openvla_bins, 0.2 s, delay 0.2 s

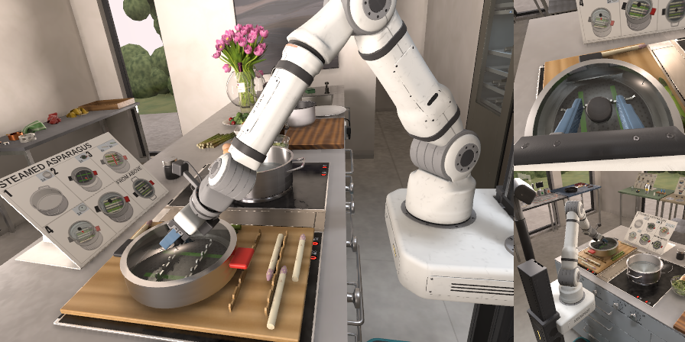R -180 139 709, -61 58 55, 37 -40 84, 52. Base. Camera 1419, -11 -91 -39

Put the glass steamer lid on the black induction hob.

128 128 128 128 128 128 20 128 128 128
